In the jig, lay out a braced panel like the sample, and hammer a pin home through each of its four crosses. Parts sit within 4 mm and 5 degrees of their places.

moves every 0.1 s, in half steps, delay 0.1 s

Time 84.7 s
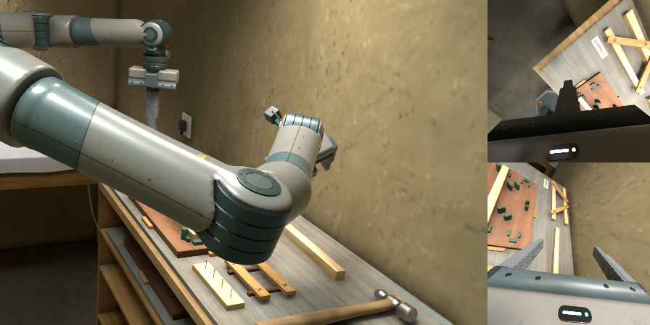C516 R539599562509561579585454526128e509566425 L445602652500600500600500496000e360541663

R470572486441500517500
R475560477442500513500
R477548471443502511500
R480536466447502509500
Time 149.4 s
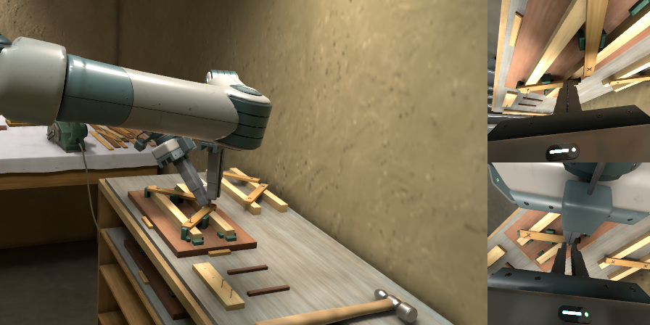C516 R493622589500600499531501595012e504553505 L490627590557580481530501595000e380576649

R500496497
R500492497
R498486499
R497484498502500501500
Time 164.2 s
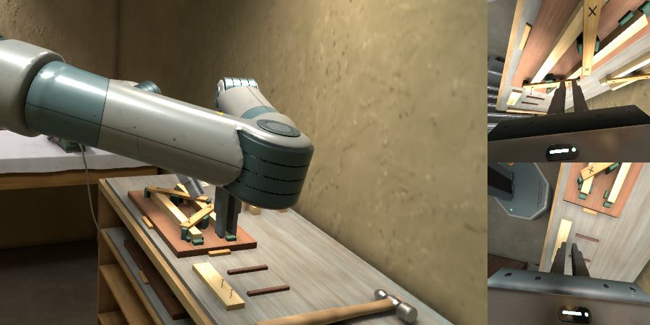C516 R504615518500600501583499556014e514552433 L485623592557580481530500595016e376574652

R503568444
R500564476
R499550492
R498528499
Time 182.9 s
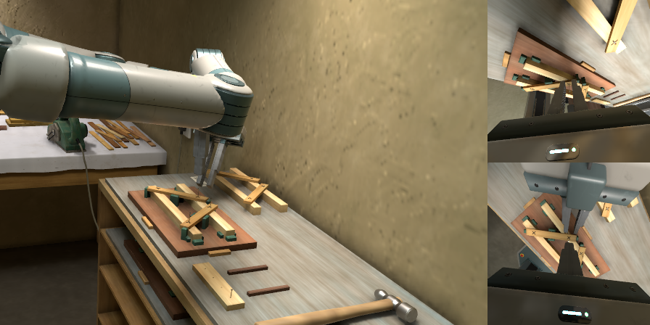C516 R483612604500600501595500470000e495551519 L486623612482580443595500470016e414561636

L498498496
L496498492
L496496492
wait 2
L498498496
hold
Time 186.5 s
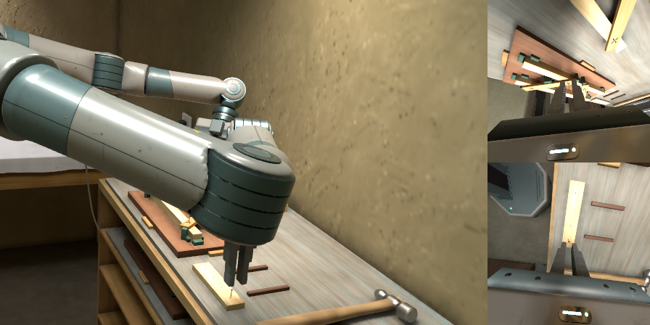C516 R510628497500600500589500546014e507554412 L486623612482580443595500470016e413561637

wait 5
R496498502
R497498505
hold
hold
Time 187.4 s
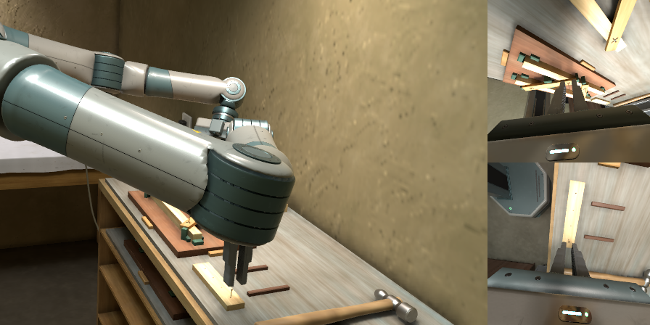C516 R510628497500600500589500546014e507554412 L486623611482580443595500470016e413561637

R497498500
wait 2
R496502499
R496506499
R497512498
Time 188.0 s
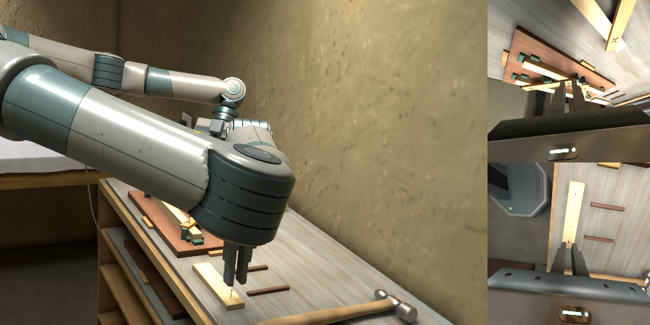C516 R510629498500600500589500546014e507555412 L486623611482580443595500470016e413561637

R497516498
R497520498
R497520498
R497516500
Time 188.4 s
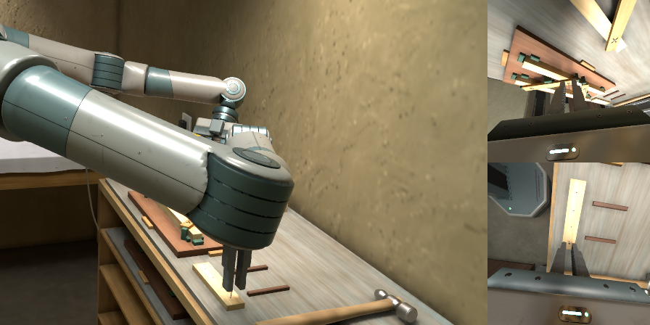C516 R510631497500600500589500546014e507556412 L486623612482580443595500470016e413561637

R497512500
hold
hold
hold
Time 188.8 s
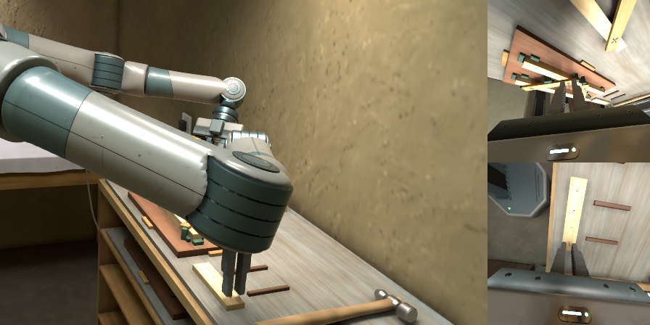C516 R510634497500600500589500546014e507557412 L486623612482580443595500470016e413561637

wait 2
R497498500500500500486 L498488503
L497478510500500500497
R498494499 L482466522
R498488499 L458462531
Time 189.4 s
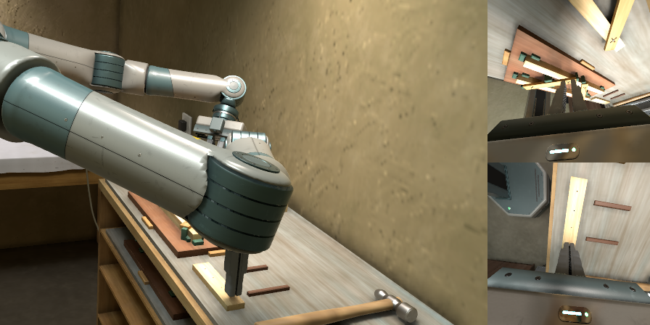C516 R510634497500600500589500546002e507557412 L486621612482580443595500470013e413560637

R498474499 L425466540
R497456500 L399474541e407494564
R495424504 L382482541e391498567
R490396515498502499500 L380490537e391500560
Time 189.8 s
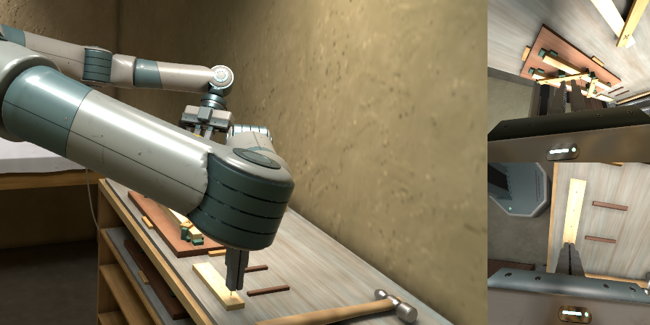C516 R510630497500600501589500546002e507556412 L475617618483580443595500470013e404559644

R477400545500508500500 L400508522e414508542
R461422578499516502500 L430524509
R449454606499522502500 L461532497
R443478621499524502500 L482528494
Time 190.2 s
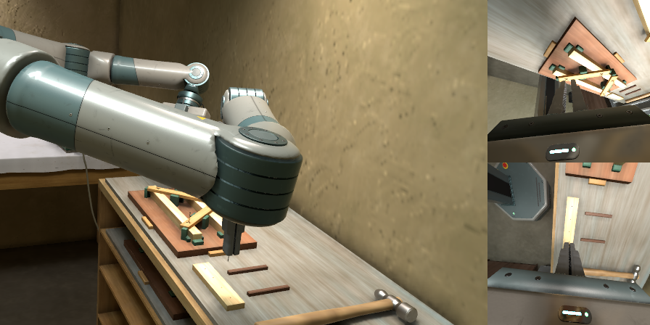C516 R506615505500600500591500541002e510551417 L460618622483580443595499470013e388559653

R439490626500524500500e530510647 L492516494
R435496628501524498500
R435498628501526498500 L495500497
R434498630503526500500
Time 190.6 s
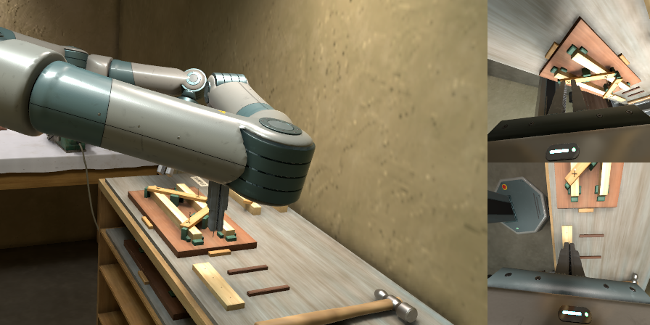C516 R497614525500600500596500529002e516552440 L459621621482580443595500470013e386561653

R436498631502526501500
R436498631502526501500
R437498630500526500500
R435498628501524498500
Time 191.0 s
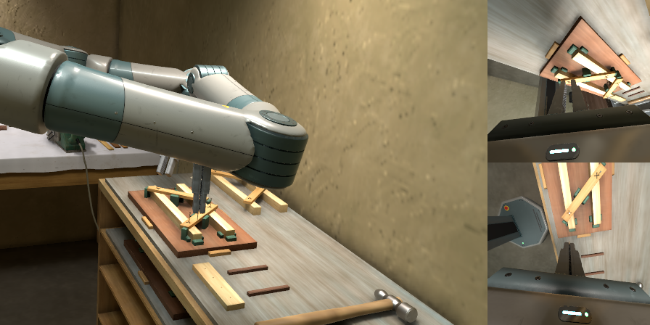C516 R487614546499600500599501515002e516555464 L459621621482580443595500470013e385561653

R435498628501524498500
R435498628503524500500
R437498630503526500500e454498634
R438498628503526500500
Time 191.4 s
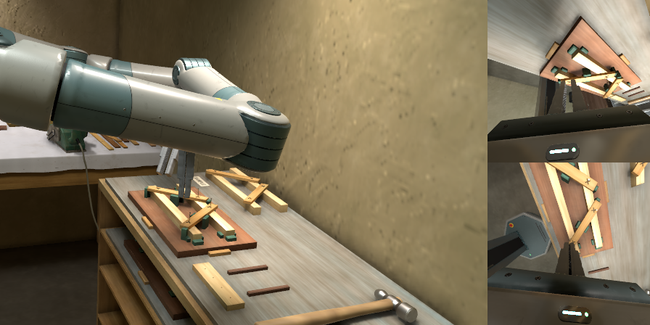C516 R477614567500600500600500501002e511556487 L459621622482580443595500470013e385561653

R438498628503526500500
R437498627503526500500
R437498627503526500500
R437496627503524500500
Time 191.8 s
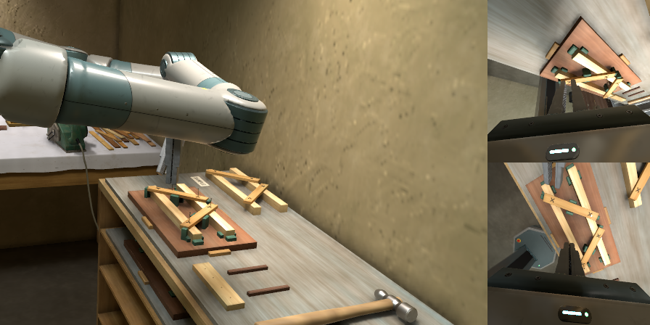C516 R467614588500600500599500486002e502555508 L459621622482580443595500470013e385561653

R441496620501524498500
R447496609501522498500
R458498583503518500500
R471498558503512500500
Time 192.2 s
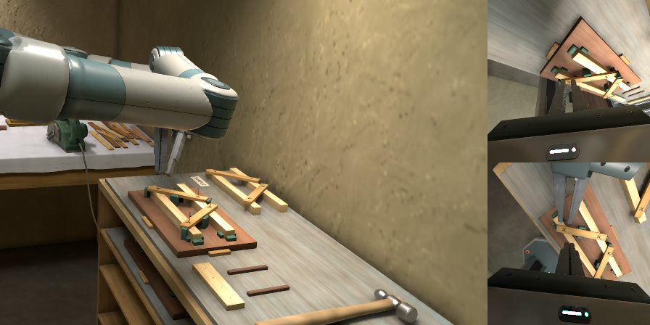C516 R458614607500600499596500474002e488554526 L459621622482580443595500470013e385561653

R485498531
hold
hold
hold
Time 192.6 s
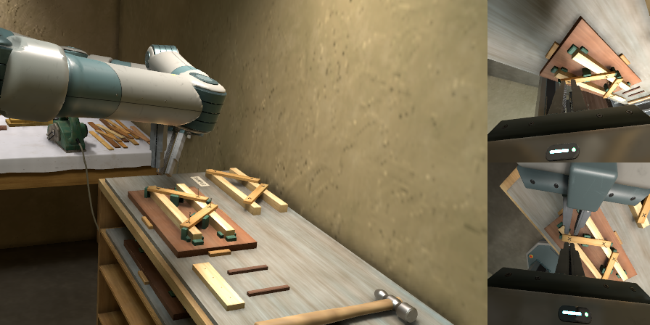C516 R456614613500600500595500470002e482554532 L459621621482580443595500470013e386561653

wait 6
R499498494
R500498493
hold
hold
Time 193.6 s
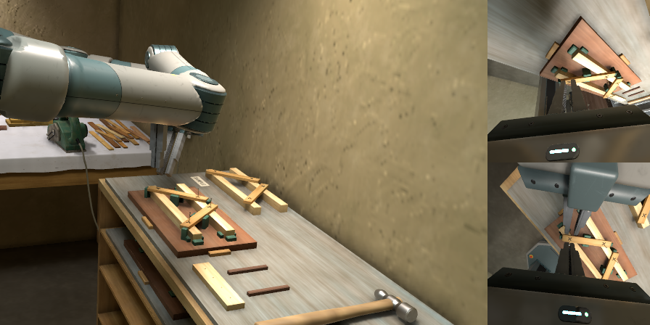C516 R455614613500600500595500470002e482554532 L459621622482580443595500470013e386561653

hold
hold
R500502497
R501506496
R501514496 L499500494
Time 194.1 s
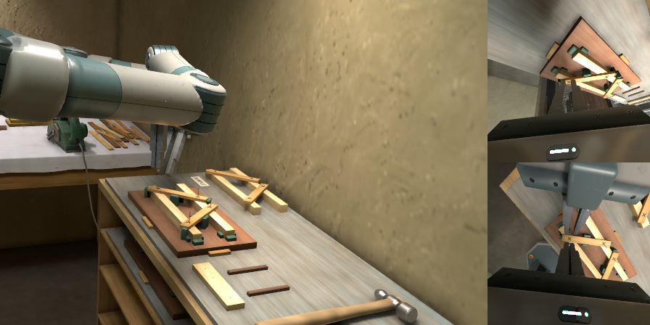C516 R456614613500600500595500470002e483554532 L459621622482580443595500470013e386561653

R502522494 L499504492
R500530493e500510497 L496512485
R500534493e498512499 L494518481
R501530496e497514498 L492518477
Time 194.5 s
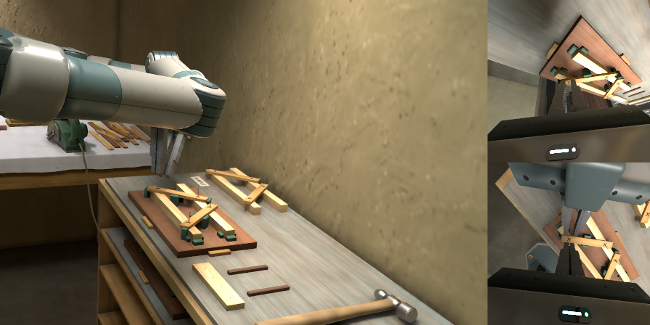C516 R456618612500600500595500470002e483556531 L458623620482580443595500470013e385562653

R501524496 L493516475
R501514496 L493512475
R500508497 L493512478
L494508484
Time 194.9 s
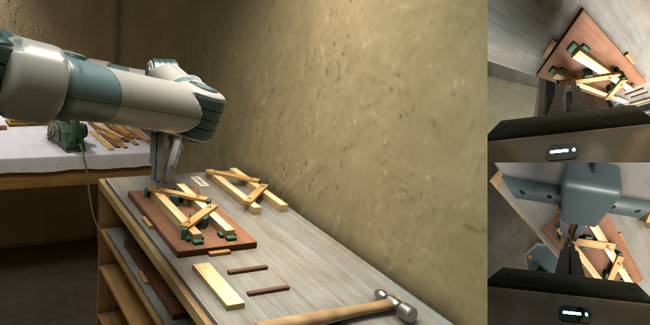C516 R456622612500600500595500470002e483557531 L457625617482580443595500470013e384564653

R500500497 L497504488
hold
hold
L498498496
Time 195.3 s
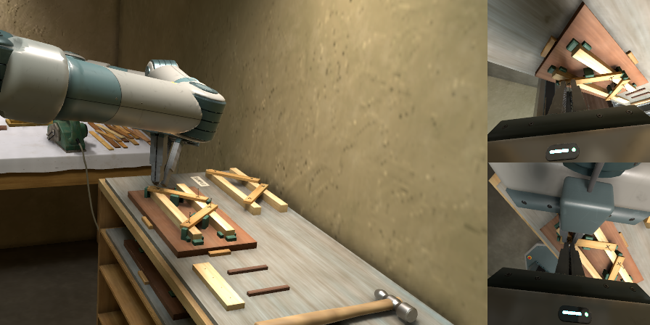C516 R456622612500600500595500470002e483558531 L457627616482580443595500470013e384565652

L498498496500500500487
hold
hold
hold
L500498497
L500500497
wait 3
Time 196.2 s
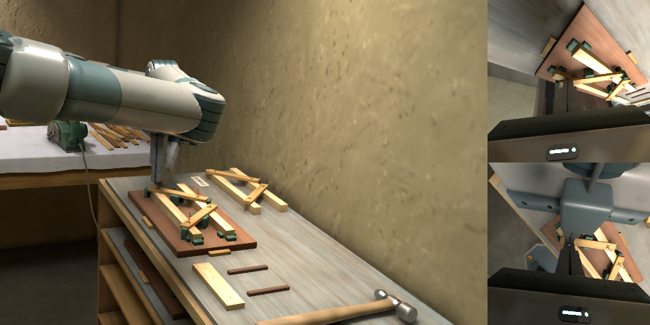C516 R456622612500600500595500470002e483558531 L457627616482580442595500470000e384565652

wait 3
R500498497500500500510
hold
hold
L500498497
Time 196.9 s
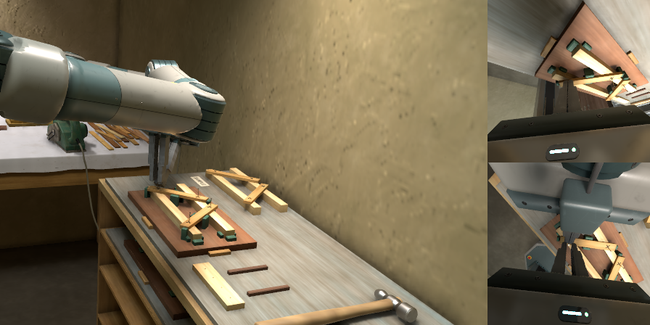C516 R456622612500600500595500470012e483558531 L457627616482580442595500470000e384565652

R498494496
R498488496
R500484497
R500484500
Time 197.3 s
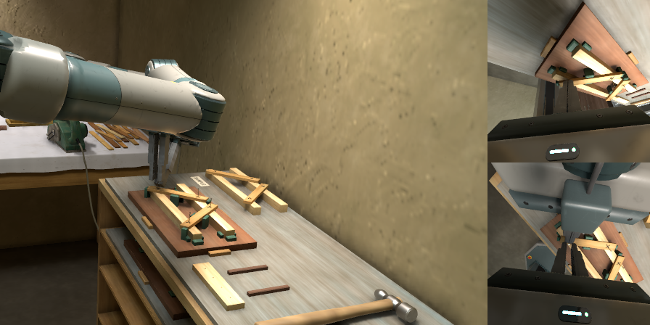C516 R456622612500600500595500470012e483558531 L457627616482580443595500470000e384565652

R500486500
hold
hold
R500496497
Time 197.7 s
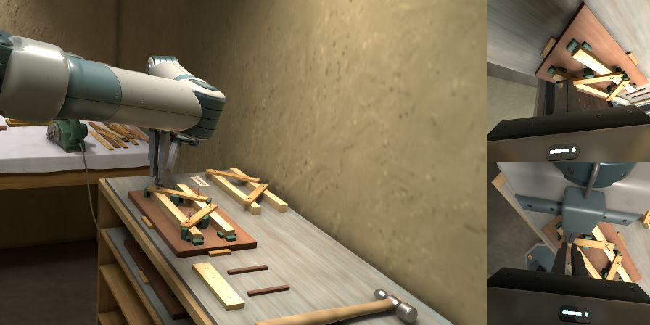C516 R456620612500600500595500470012e483557531 L457627616482580443595500470000e384565652

R500498497503500500488
hold
R500498497
R500498497500500500500
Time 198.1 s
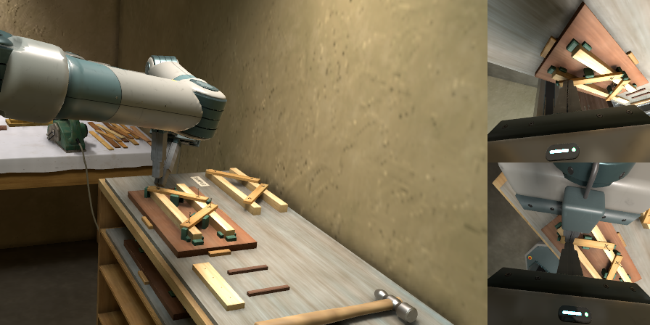C516 R456620612500600501595500470000e483557531 L457627616482580443595500470000e384565652

R500500497
R500504497
R498508496
R498510496
R498510496
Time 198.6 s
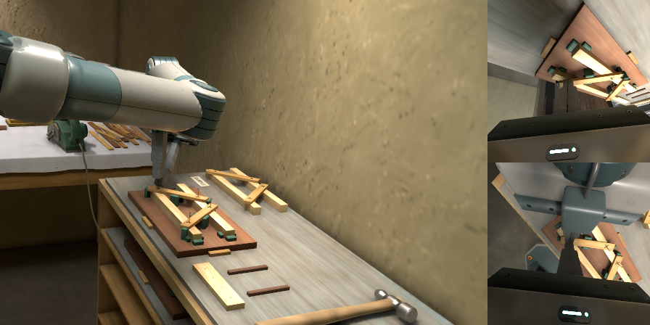C516 R456621613500600501595500470000e483557531 L457627616482580443595500470000e384565652

R500508497
R500506497
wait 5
R501510496 L498498496
R501514496
R502518494
R500524493 L498500496
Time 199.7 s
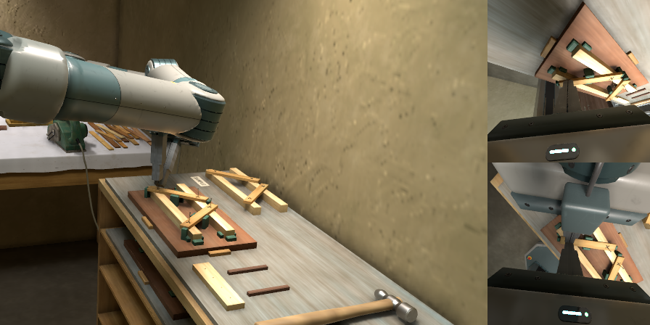C516 R456622612500600501595500470000e483558531 L457627616483580443595500470000e384565652

R500528493
R502530494
R502530494 L500500497
L500500497499502502500
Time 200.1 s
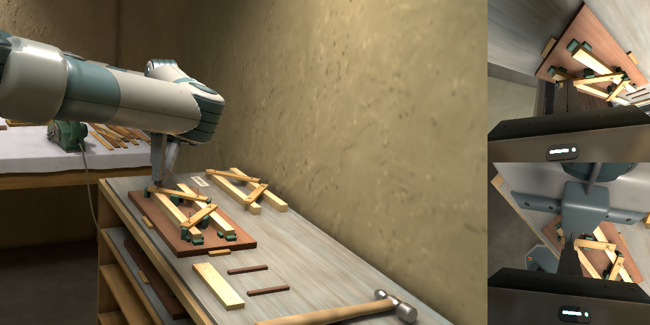C516 R456622612500600502595500470000e483558530 L457627615483580443596499470000e384565652

hold
hold
hold
R502530494
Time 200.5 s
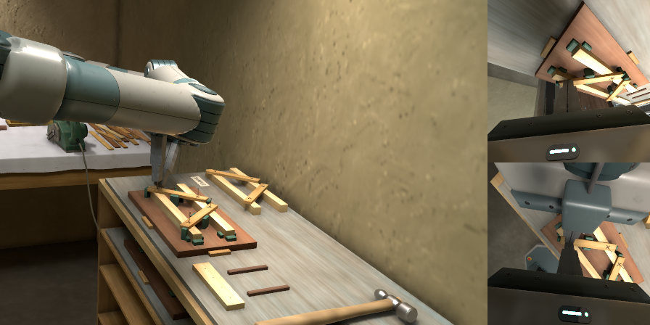C516 R456622612500600502595500470000e483559530 L457627615482580443595500470000e384565652

R502534494 L500500497
R503538492 L500502497
R503544492
R503546492
R503548492 L500504497
R503548492
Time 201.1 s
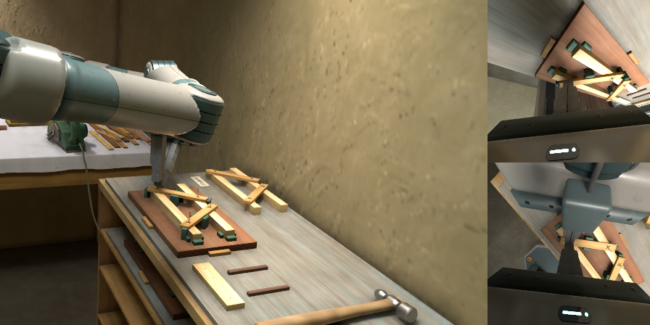C516 R456623612500600503595500470000e483559530 L457627615482580443595500470000e385565652

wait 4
R505542493
R505538493
R503528495
R502516497
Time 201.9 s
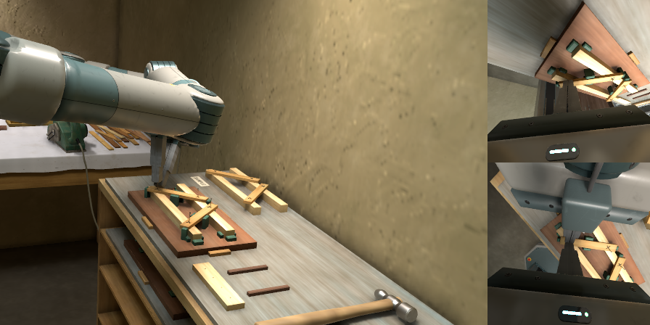C516 R456623612500600503596501470000e483559530 L457628615482580443595500470000e385566652

R501500498
R500482500 L500500497500500500516
R500460500
R500440497
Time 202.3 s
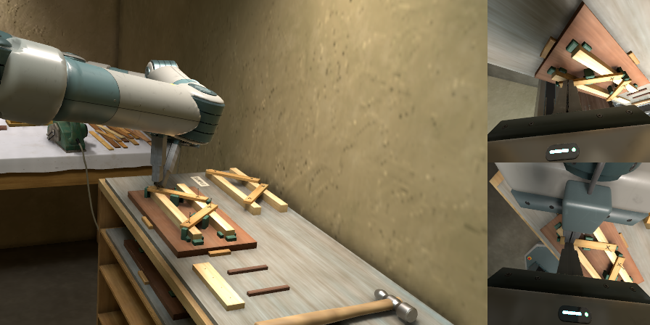C516 R456622612500600501595500470000e482559531 L457628616482580443595500469014e385566652

R498440496e504464505
R499452494e503468507 L498498496
L499496502
R500486497 L501490508
